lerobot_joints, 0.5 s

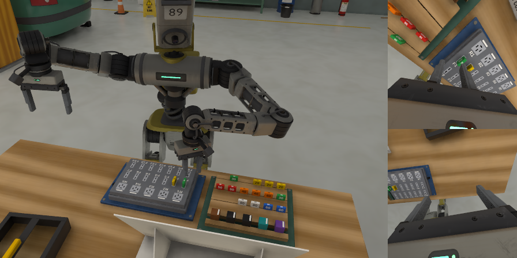R joints 128 62 -100 97 -69 111 -143, 400 -330 315, 0 0 -100, 0 -100 0, 110. L joints 75 37 -74 114 81 -100 102, 386 117 101, 0 0 -100, 46 -89 1, 37. Torso joints 427. Base. Camera 1177 208 790, -83 -9 -55, -12 99 1
{"right_j1.pos": 127.7, "right_j2.pos": 61.9, "right_j3.pos": -99.6, "right_j4.pos": 96.6, "right_j5.pos": -69.0, "right_j6.pos": 111.3, "right_j7.pos": -142.8, "right_grip.pos": 100, "left_j1.pos": 74.9, "left_j2.pos": 37.2, "left_j3.pos": -74.2, "left_j4.pos": 114.4, "left_j5.pos": 81.5, "left_j6.pos": -100.5, "left_j7.pos": 102.3, "left_grip.pos": 34, "t1.pos": 426.7, "forward.pos": 0.0, "left.pos": 0.0, "turn_left.pos": 0.0}

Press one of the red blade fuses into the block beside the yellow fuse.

{"right_j1.pos": 127.8, "right_j2.pos": 61.8, "right_j3.pos": -99.5, "right_j4.pos": 96.3, "right_j5.pos": -69.0, "right_j6.pos": 111.5, "right_j7.pos": -142.9, "right_grip.pos": 100, "left_j1.pos": 71.7, "left_j2.pos": 51.7, "left_j3.pos": -70.5, "left_j4.pos": 119.8, "left_j5.pos": 82.7, "left_j6.pos": -99.6, "left_j7.pos": 135.7, "left_grip.pos": 34, "t1.pos": 424.7, "forward.pos": 0.0, "left.pos": 0.0, "turn_left.pos": 0.0}
